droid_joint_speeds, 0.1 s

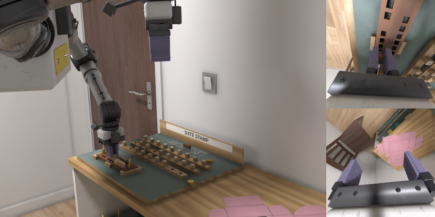R joints 139 75 -120 126 -70 98 -131, 365 -367 1400, 0 0 -100, 0 100 0, 94. L joints 5 68 -70 123 28 -60 10, 186 331 913, 0 0 -100, 83 55 0, 13. Torso joints 661. Base. Camera 332 -1241 1513, 4 96 -26, 100 -5 -4

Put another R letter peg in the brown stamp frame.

[0.00, 0.00, 0.00, 0.00, 0.00, 0.01, 0.00, 0.00, -0.02, -0.06, -0.01, -0.09, -0.03, 0.04, -0.01, 1.00, 0.000, 0.000, 0.000, 0.00]
